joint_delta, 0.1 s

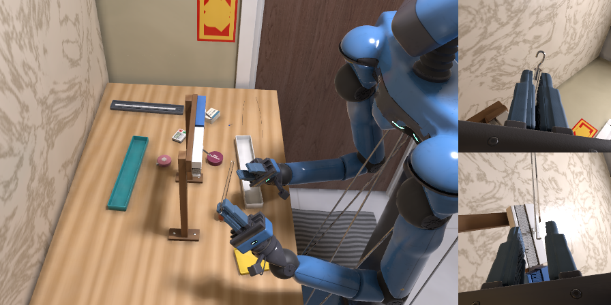R joints -4 -30 123 146 -45 -68, 393 -103 235, 65 45 62, -69 1 72, 26. L joints -8 -12 127 144 -23 115, 487 107 345, 66 -32 68, -73 -4 69, 8. Torso joints 591. Camera 603 723 1138, -13 -70 -70, -99 14 5

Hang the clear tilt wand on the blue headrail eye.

R524411525458502498500 L500500500501500500497
